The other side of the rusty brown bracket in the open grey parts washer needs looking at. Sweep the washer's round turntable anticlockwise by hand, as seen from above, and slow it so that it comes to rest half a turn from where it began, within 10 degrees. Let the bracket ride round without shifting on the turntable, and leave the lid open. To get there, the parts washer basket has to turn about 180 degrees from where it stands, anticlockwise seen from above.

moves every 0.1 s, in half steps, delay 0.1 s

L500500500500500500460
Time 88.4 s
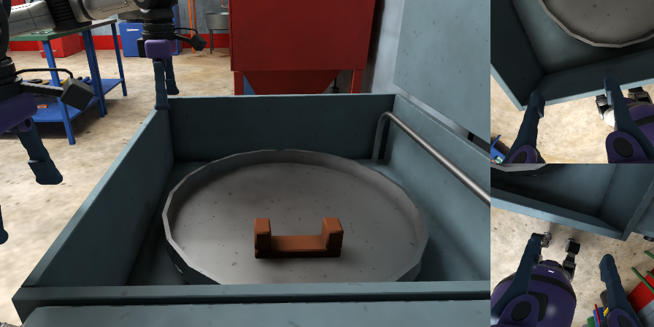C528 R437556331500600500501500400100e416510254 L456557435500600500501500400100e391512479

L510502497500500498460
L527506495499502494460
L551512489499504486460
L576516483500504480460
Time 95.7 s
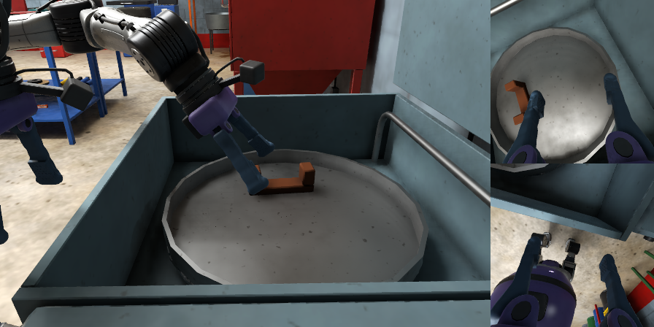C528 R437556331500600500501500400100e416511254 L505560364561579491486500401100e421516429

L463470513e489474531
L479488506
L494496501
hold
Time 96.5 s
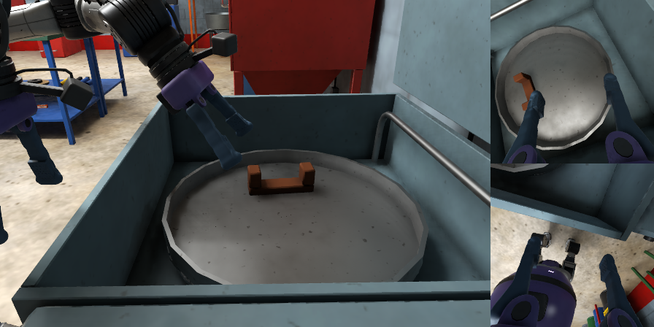C528 R437556331500600500501500400100e416510254 L498554366560579491486500401100e418511437

hold
hold
hold
hold
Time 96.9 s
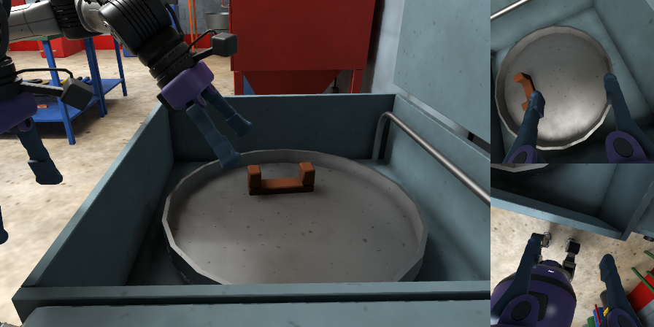C528 R437556331500600500501500400100e416510254 L498554366560579491486500401100e418511436

done
